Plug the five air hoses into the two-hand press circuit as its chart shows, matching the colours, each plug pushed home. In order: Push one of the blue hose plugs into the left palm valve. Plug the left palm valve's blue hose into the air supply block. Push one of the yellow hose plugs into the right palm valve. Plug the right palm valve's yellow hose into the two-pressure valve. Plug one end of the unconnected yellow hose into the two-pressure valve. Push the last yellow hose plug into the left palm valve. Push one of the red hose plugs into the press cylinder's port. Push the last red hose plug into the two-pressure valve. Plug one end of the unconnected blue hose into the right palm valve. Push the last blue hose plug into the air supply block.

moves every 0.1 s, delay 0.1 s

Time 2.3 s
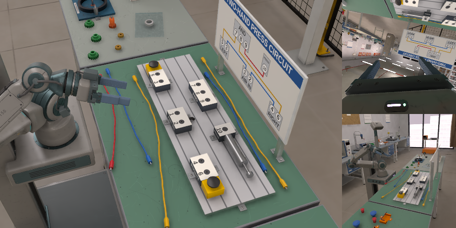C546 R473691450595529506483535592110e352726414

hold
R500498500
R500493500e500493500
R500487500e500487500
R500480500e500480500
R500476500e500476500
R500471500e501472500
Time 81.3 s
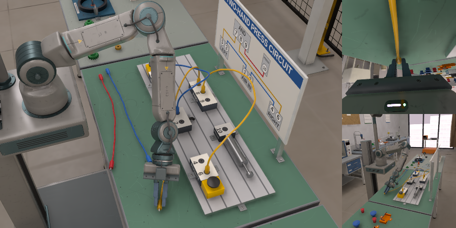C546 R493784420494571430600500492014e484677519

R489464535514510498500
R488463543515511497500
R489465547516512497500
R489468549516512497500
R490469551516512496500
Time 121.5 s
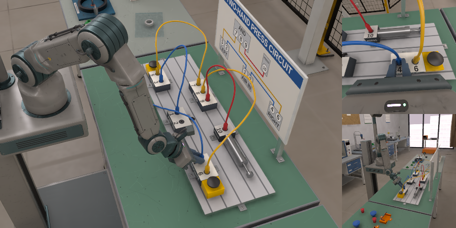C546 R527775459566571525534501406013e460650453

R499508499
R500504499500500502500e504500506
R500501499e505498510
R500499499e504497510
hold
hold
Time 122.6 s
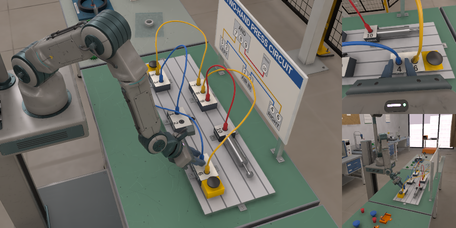C546 R526775458565572524534501406031e461649456

R481489500498500506500
R475487502496501511500
R472486508495501515500
R472487514495501518500
R473489517494501519500
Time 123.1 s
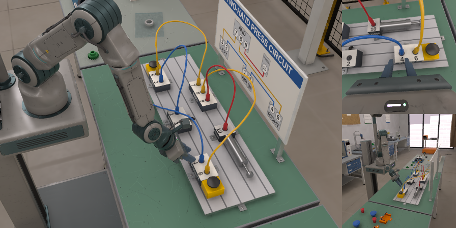C546 R515769460553583519533501405031e453636463

R476492518494502519500e493480534
R478493519494502518500e505485554
R479495522495503519500e511490567
R478496524495505520500e510495568
R477497526495506520500e508500564
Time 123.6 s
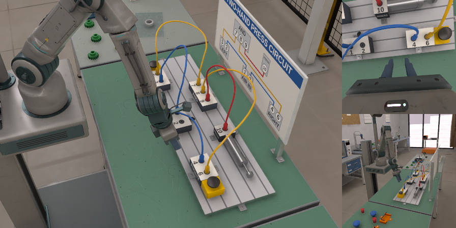C546 R505765468528596510529502404031e453629482

R477498527495507520500e507505562
R478499529496508520500
R479500530496510519500
R481501531497511518500
R481502531498512518500
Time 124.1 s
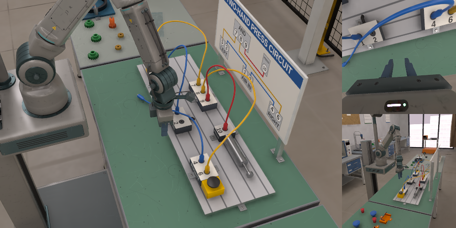C546 R493763483493600500514501401031e456633515

R482503532499513517500
R483503533500514516500
R484504533501515515500
R484505533501516514500e507515518
R486505533502516513500e507514515
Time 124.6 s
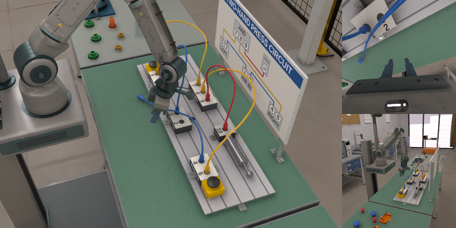C546 R484765499466594504490501400031e459640527

R486505533503517512500e507512511
R487505532504517511500
R487506532504518510500
R488506532504518509500
R488506531504519509500
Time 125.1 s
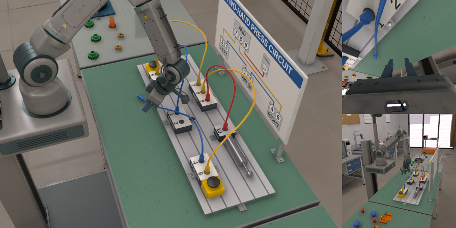C546 R477768515452585520461500408031e463645531

R489505530505519508500
R490506529505519507500
R490507529505519506500
R490508527506519506500e507509498
R492509523506517506500
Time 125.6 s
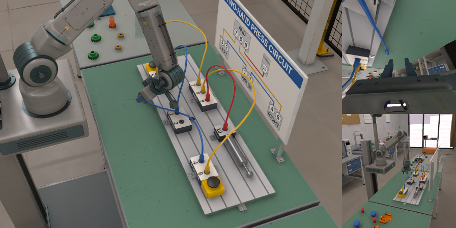C546 R472771530452577543433500425031e466648529

R493509520506515505500
R496508514504511504500
R497506508503508502500
R499504504502504501500
hold
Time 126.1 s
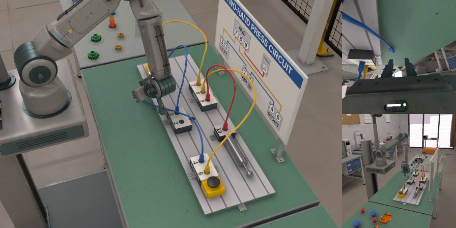C546 R469775538458570558419500441031e469652528

hold
hold
R500502503500501500505
R500505507
R501510514500503500500
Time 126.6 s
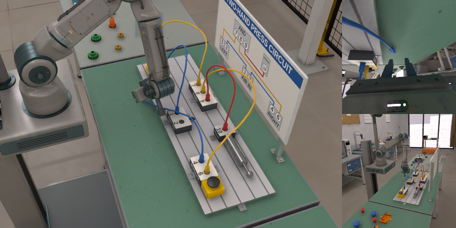C546 R469776539458569559419500442036e470653528

R502515518500505500500
R501518518500505500500
R501518515500504500500
R501517509
R500516504
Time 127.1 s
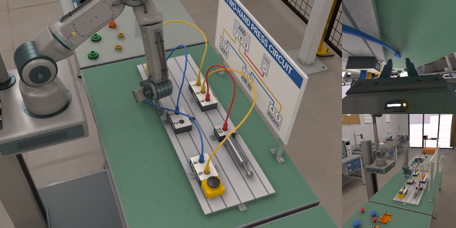C546 R470784547462569561415500447036e472659531

R500512500
R500508500
hold
hold
hold
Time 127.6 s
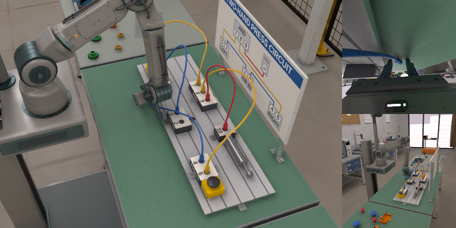C546 R470788547462569561415500447036e474663531

R500500500500500500463
hold
hold
hold
hold
hold
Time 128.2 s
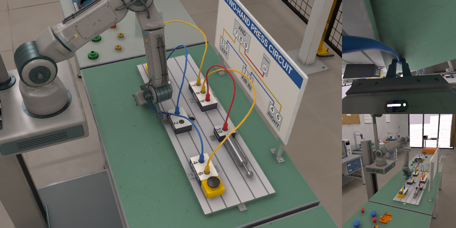C546 R470788547462569562415500447014e474663531

hold
R500497499499500500500
R500493499499499499500
R500485497497497498500
R501478494495494497500e482476509
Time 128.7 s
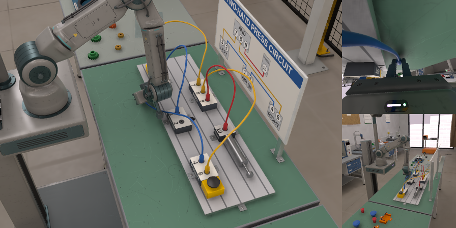C546 R470785547462571560416500446014e472659531

R502473490492490495500
R503472487491487493500
R505474484490486491500
R507476482490486490500
R508479480490485490500
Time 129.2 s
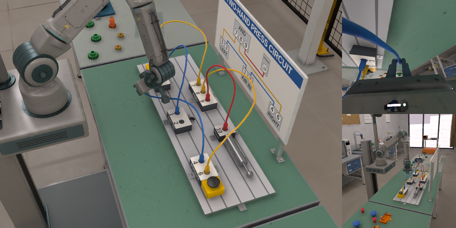C546 R471773541461582542427501432014e462647535

R508481479490485490500
R510484479490485489500
R511485479491485488500
R512486479492485488500e479486503
R512487478493485488500
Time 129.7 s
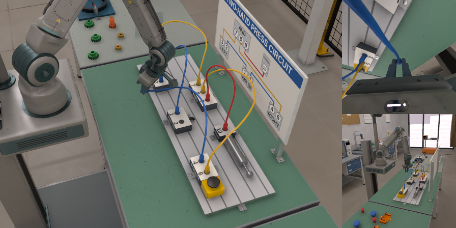C546 R477763529472594517450501414014e447635537

R513489479493485488500
R514490479494484487500
R515491479495484486500
R516492479496485486500
R516494480496485486500
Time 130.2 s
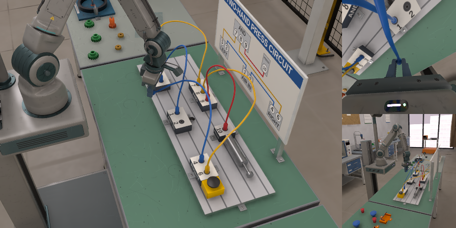C546 R484759520489599504472501404014e441629535

R517495481497485486500
R516496482498485486500
R517497482498485486500
R517499484499485485500
R518500486500486486500
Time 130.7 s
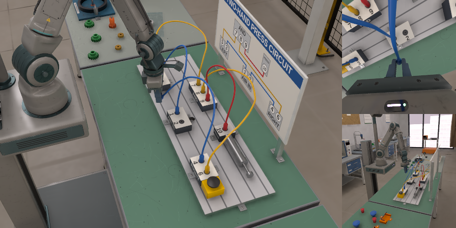C546 R493757510515599500501500400014e439623522

R514500488501489489500
R510501492501492492500
R507501495501494494500
R506502496500494495500
R507501495500494495500
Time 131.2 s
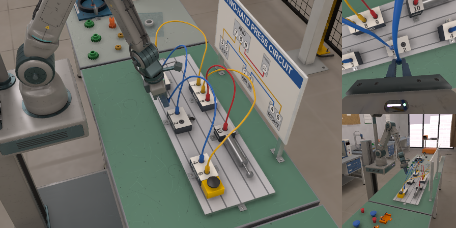C546 R498758506529596505516500401014e443621503

R506502495501494494500
R507502495501493494500
R508502495502493493500
R509502497502493493500
R510504497503492492500
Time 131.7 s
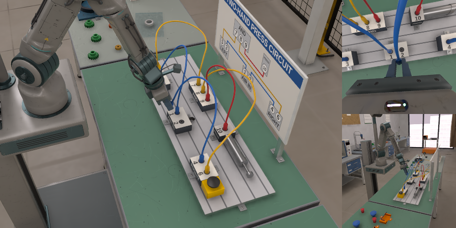C546 R502759504538592511527500404014e445625478

R513508496504488490500e508525444
R515511496505486488500e508535433
R516514498506485486500e507545429
R514515500507486487500e504550432
R511516502507487488500e502551441
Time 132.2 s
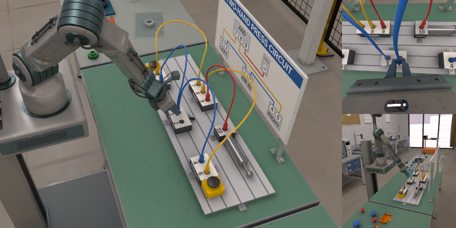C546 R509764503551581528548501412014e449643447

R508514502505490491500e499544454
R505511502503493493500e499533469
R503506501502496496500
hold
R500501500
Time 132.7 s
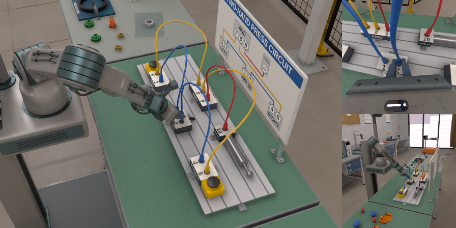C546 R511769504556574539557500418014e448657433

hold
hold
hold
R499502501
R499505501499500499500
R500507501
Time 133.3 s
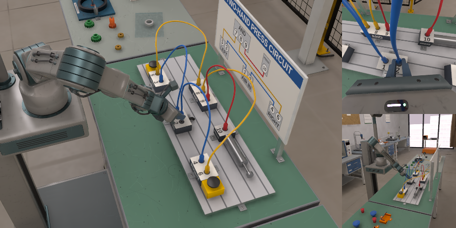C546 R511770504556574538557499418014e449658433

R501507500
R501507500
R500508500
R500506501
R500504502
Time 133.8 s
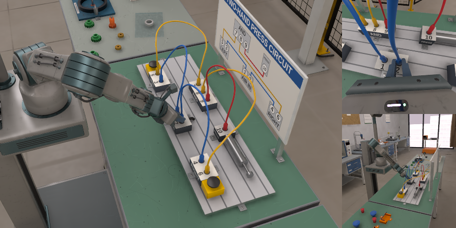C546 R511773504556573538557499418014e451661432

R499504500
R498505498
R499506497
R500507498499500502500
R500512499498500503500
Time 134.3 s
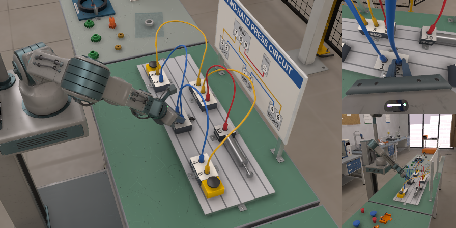C546 R511774504557572539558499418014e451663431

R499516499
R499515499499501503500
hold
hold
R499508499
R500504499499500502500
